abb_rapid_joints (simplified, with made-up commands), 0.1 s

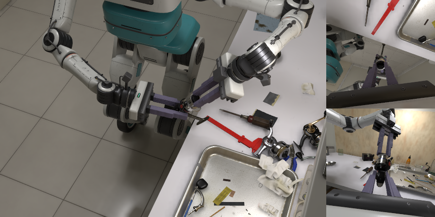R joints 55 -3 -76 68 -51 35 -79, 397 313 889, -17 98 -13, 98 18 0, 31. L joints 33 88 -20 101 126 -88 135, 391 354 962, 10 -60 -79, 88 42 -21, 26. Torso joints 280. Camera 1175 630 1954, -56 -28 -78, -40 92 -5
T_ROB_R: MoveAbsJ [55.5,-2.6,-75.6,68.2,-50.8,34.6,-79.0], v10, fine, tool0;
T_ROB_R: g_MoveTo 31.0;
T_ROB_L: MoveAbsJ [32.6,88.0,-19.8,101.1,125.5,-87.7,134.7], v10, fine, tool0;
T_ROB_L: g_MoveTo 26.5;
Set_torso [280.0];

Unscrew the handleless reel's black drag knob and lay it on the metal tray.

T_ROB_R: MoveAbsJ [55.1,-2.4,-75.3,68.2,-50.6,34.9,-79.6], v20, fine, tool0;
T_ROB_R: g_MoveTo 0.0;
T_ROB_L: MoveAbsJ [33.1,88.5,-20.1,101.0,125.7,-87.7,160.2], v20, fine, tool0;
T_ROB_L: g_MoveTo 0.0;
